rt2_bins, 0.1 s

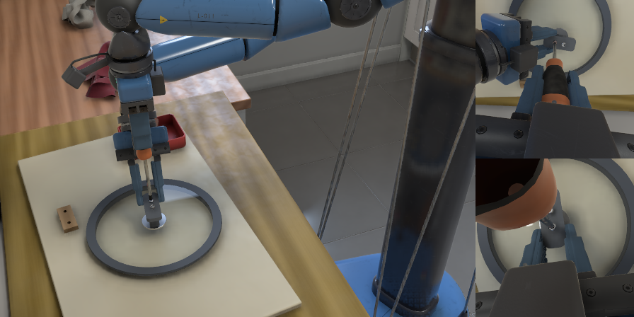R 527 -219 65, 29 51 -81, 87 -49 0, 26. L 536 -205 215, 0 1 -100, 51 86 1, 29. Base. Camera 972 492 801, -54 -57 -62, -72 69 -1

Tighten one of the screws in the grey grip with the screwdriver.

0 128 128 128 128 128 128 255 128 128 129 128 128 160 202 128 128 128
